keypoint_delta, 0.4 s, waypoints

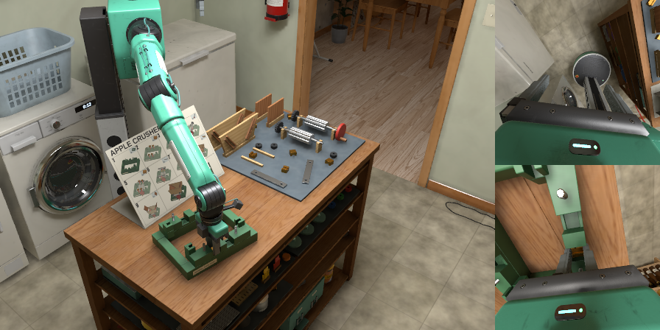R -110 1078 1074, 0 100 0, 63 0 -78, 23. L -230 709 2303, -1 100 0, 22 0 -98, 110. Base. Camera 1138, 0 58 82, 100 0 0

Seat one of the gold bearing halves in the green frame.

R500501500490500511509500488 L500500499 B500500500
